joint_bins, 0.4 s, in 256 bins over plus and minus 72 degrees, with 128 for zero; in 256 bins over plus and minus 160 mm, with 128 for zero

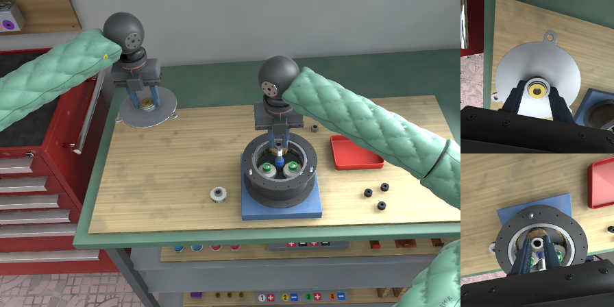R joints 108 59 -89 109 103 -102 57, 711 -338 153, 0 0 -100, -11 -99 0, 21. L joints 114 19 -98 77 -68 95 -128, 857 -19 210, 0 0 -100, -11 -99 0, 43. Torso joints 469. Camera 57 -214 930, 64 0 -77, -10 -99 -8

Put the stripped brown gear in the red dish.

134 128 129 122 132 121 124 0 128 128 128 128 128 128 128 78 128
